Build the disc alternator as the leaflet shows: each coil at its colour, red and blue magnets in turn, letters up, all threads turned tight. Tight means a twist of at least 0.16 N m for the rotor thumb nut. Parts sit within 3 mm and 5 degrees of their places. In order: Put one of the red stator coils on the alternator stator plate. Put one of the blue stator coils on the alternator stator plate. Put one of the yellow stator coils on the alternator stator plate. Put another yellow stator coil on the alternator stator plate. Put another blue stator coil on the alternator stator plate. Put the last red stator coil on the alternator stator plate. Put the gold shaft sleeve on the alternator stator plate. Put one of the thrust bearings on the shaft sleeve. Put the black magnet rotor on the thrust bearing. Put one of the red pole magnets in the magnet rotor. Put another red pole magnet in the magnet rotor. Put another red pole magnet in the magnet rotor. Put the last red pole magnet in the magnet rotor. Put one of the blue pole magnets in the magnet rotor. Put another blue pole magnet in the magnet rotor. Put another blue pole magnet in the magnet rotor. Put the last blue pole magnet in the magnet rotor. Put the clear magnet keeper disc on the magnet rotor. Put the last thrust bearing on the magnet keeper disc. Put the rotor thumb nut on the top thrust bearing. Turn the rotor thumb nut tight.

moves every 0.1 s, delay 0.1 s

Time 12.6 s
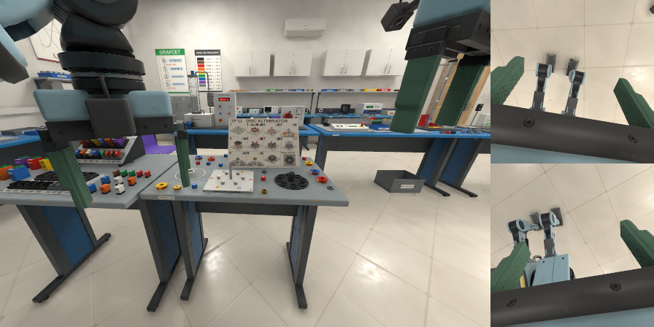C521 R558509305500600501590499544110e612484259 L464531302500600500590500543110e418502245 E474522

hold
R500498500 L500498500
R500493499e502496502 L500493499e499504506
R500487499e503490502 L501486499e499504509
R501481499e502484501 L501481500e501498508
R501477499500500500500e500481501 L500477499e504493506
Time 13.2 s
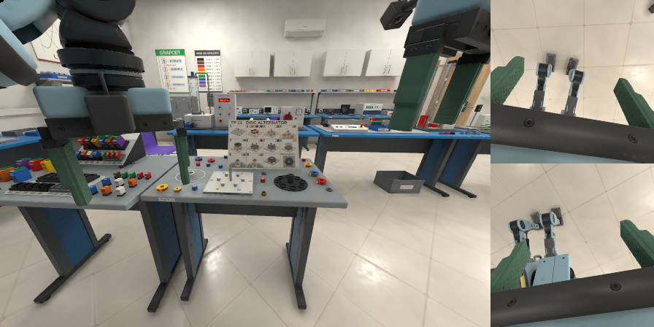C522 R558508306500600501590500544110e612486261 L464530302500600500590500543110e418507248 E474522

R500474500e499480501 L500474499e506488503
R500477500e499480500 L500477500e505483500
R500480500e500481499 L500480501501500501500e504481498
R500480500e500481500 L500480500e503481498
R500479500501500500500e500480499 L500479500500500500500e503479497
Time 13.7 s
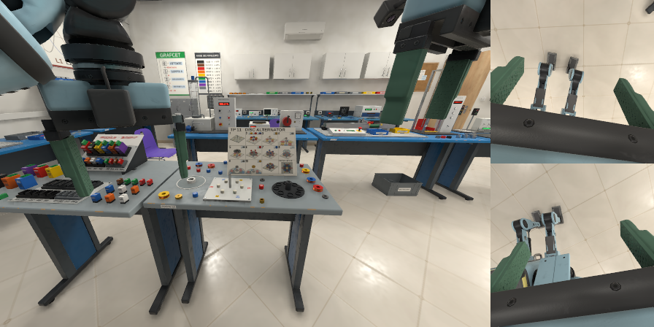C521 R557506308500600501590500544110e611486264 L463529305499600501590500543110e419511252 E474522

R500479500e500480499 L500479500e503479497
R500479500e500480500 L500479500e503479497
R500480500e500480500 L500479500e503479497
R500481500e500480499 L500480500e502480497
R500480500e499479499 L500480500e503480497
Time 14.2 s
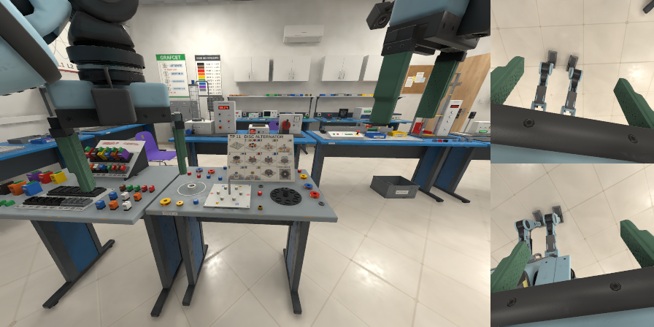C521 R556507311500600502590499544110e609487266 L461529308500600501590500543110e420511253 E474522

R500479500e499479499 L500480500e503479497
R500480500e500479500 L500481500e503480497
R500481501e500479500 L500481500e503481498
R500484501e501480501 L500484501e502482498
R499490501499500500500e502483501 L499490502e500485498
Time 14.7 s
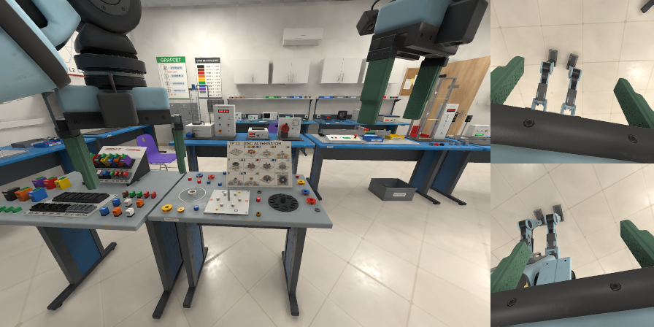C521 R554508315500600502590499544110e607488269 L460530311500600501590500543110e420512256 E474522

R499497502e501491503 L499497502
L499501501499500500500
L500501500
hold
hold
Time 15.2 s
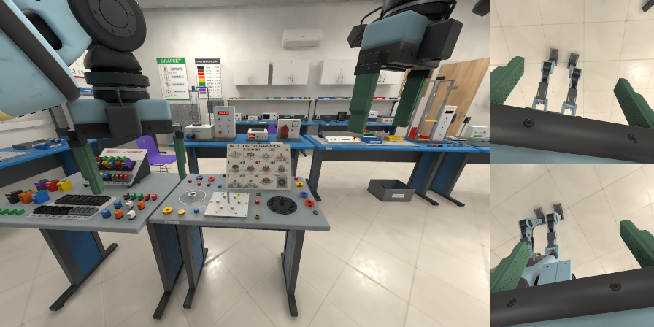C522 R553511317500600500590500544110e607487272 L458533313500600499590501543110e419513257 E474522

hold
B503500499
B508499496
B515499493
B522499490
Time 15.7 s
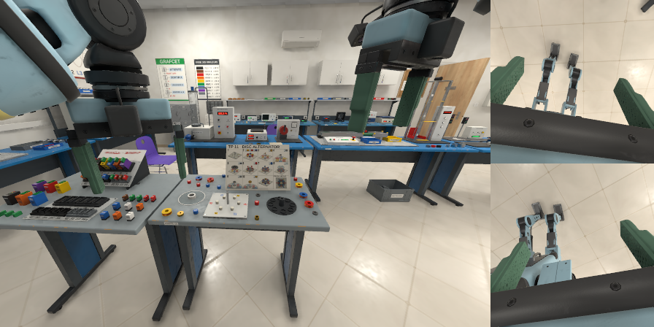C521 R553510317500600501590500544110e607488272 L459533313499600500590501543110e419513256 E474522

B529498487
B536497484
B542497481
B547496478
B551496476
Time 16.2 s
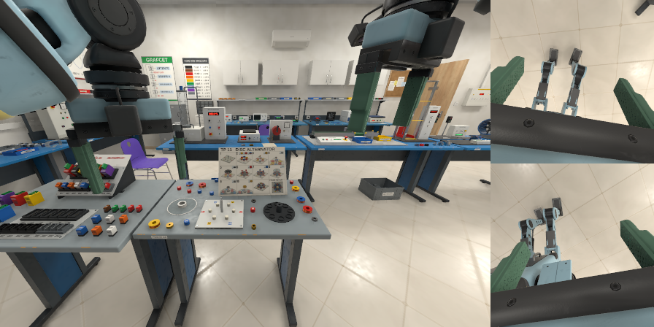C521 R553510317500600501590500544110e607488270 L459533313499600500590501543110e419513254 E474522

B556495475
B561495473
B564494471
B566494469
B568494468
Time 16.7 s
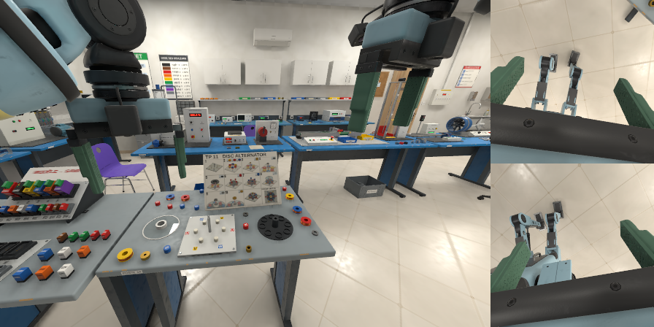C521 R553510317500600501590500544110e608487269 L459533313500600500590501543110e420513252 E474522

B570494468
B572493467
B572493467
B572493467
B570494468
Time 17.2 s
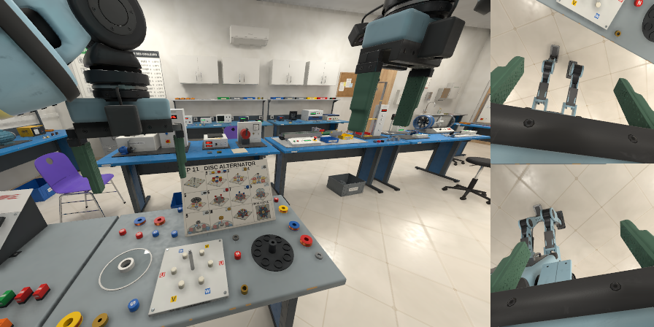C522 R553511317500600501590500544110e608487269 L459533313500600500590501543110e420512252 E474522

B568494469
B566494470
B563494471
B559495472
B555496475
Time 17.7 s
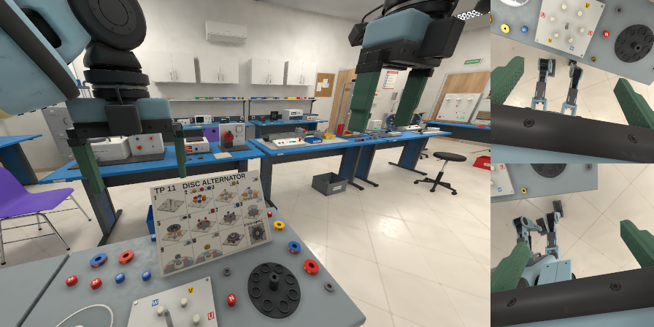C522 R553510317500600501590500544110e608487269 L459533313500600500590501543110e420512252 E474522

B550496477
B545496479
B539497482
B533498485
B527498488
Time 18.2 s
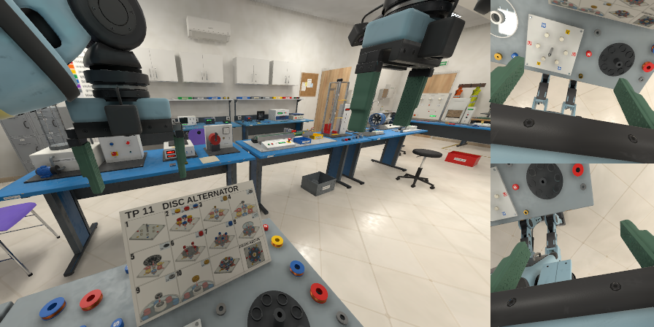C522 R553511317500600501590500544110e607487270 L459533313499600499590501543110e420512254 E474522

R500499498 B520498491
B513499494
B506500497
hold
hold
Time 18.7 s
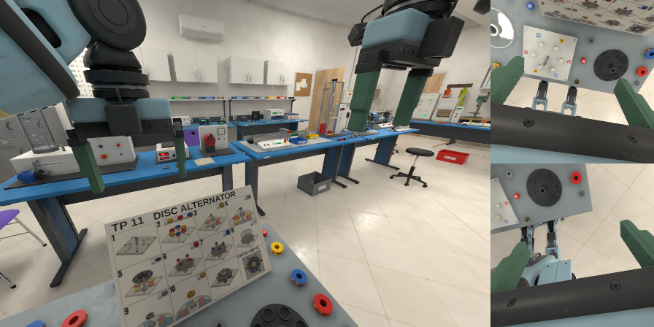C522 R553511317500600500590500544110e607487271 L459533313499600499590501543110e419512256 E474522

hold
hold
hold
hold
hold
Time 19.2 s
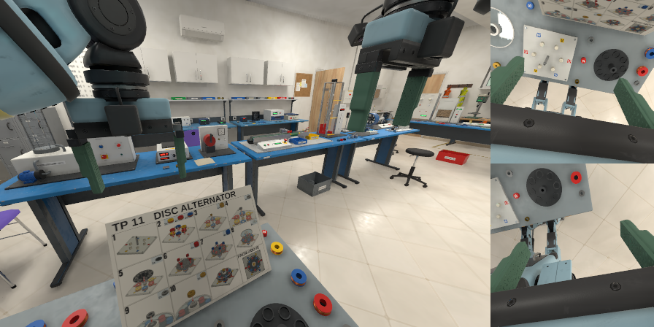C522 R553510317500600501590500544110e607487272 L459533313499600500590501543110e419513257 E474522

hold
E511512
E535538
E563570
E583592
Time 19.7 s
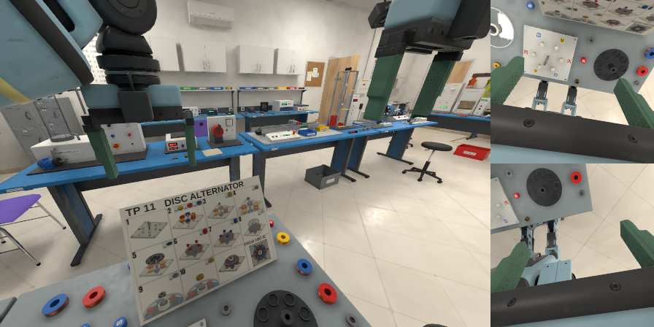C526 R560509313500600501593500537110e610486264 L465531317499600500593501536110e422511263 E479527

E585594
E567573
hold
hold
hold
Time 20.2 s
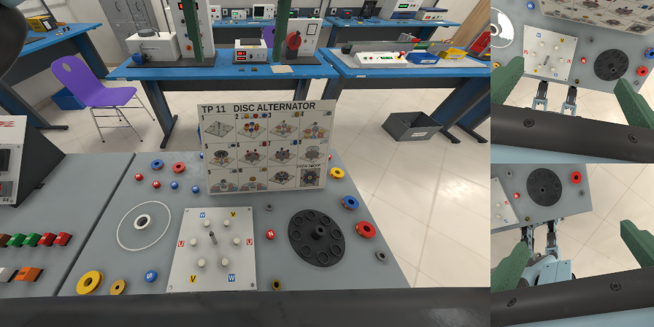C549 R586501290500600501600500501110e616478226 L499523327499600500600501501110e439503292 E499549

hold
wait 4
R503501499500501500500
R509503498500503500500
R515506497501505501500
R521509495501506501500
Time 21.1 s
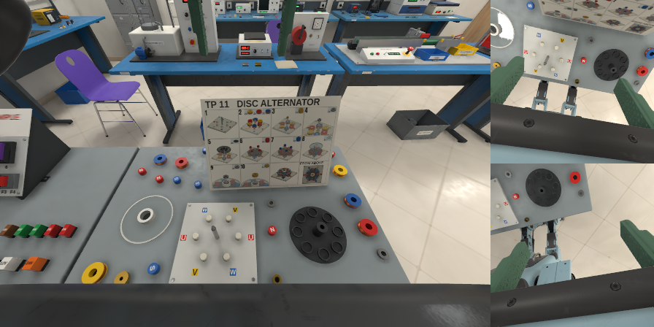C550 R588501289500600501600500498110e617478225 L500523327499600500600501499110e440503293 E500550

R526512494500508501500e514512488
R529516493500509502500e515515486
R532520491500510502500e519520484
R534526490499511503500e522525485
R534531491499511504500e523528486
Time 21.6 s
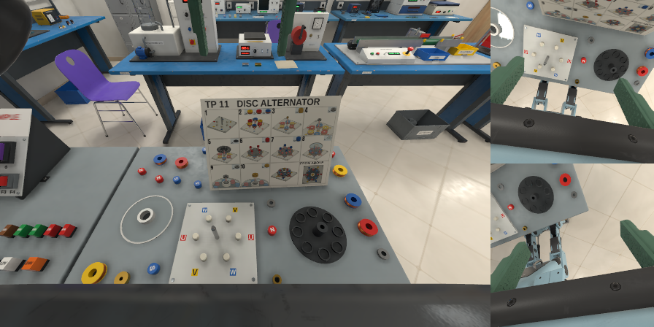C550 R602508285497600502598503483110e625486218 L500523327499600500600501499110e440503293 E500550

R531537491498510504500e523533488
R527542492498509504500e523537490
R521546495497508504500e522540494
R514549498497506504500e520542499
R507551501496504503500e518543504
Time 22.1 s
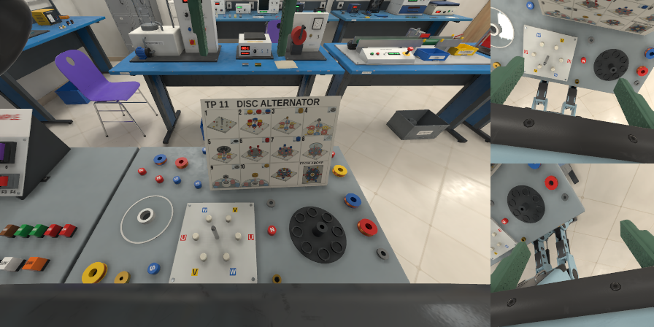C550 R618530281489599500593510465110e638506212 L500523327499600500600501499110e440503293 E500550

R499551504496502503500e516544510
R491550508497499503500e513543515
R483548511497497502500e510542520
R476544513498495501500e507541525
R470540514499494499500e503537529
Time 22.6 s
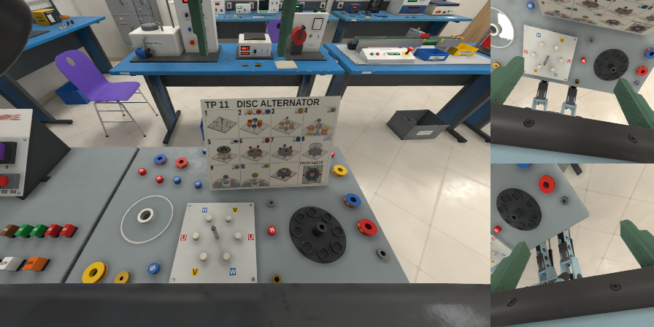C550 R616558284483598494592514462110e646530218 L500523327499600500600501499110e440503293 E500550

R466535514500492498500e501532532
R464529514500491498500e498527534
R463523514502491497500e495520534
R464519512503491496500e493515533
R465516510503490496500e491512533
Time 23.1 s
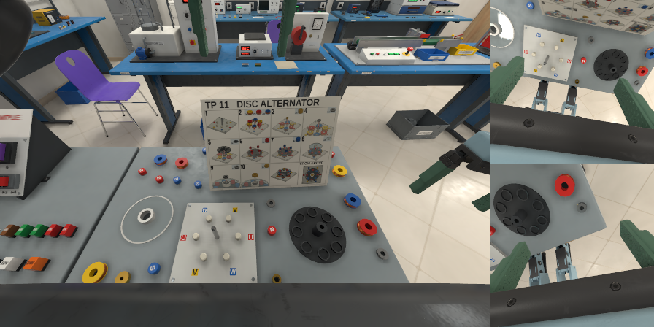C550 R598576292487599492597510476110e645546236 L500523327499600500600501499110e440503293 E500550

R467512508503491497500e491508529
R471509507504492497500e490505527
R475507505504492496500e491503524
R479505504503493496500e491501522
R483503503503495497500e493499516
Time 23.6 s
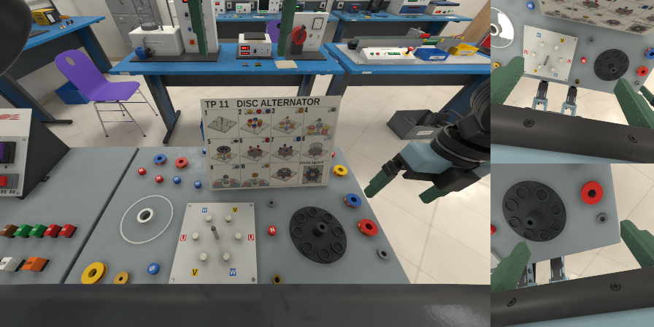C550 R582582296496600496600503493110e640550252 L500523327499600500600501500110e440502293 E500550

R487503502503496498500e495499511
R492502501502497499500
R496500501
hold
hold
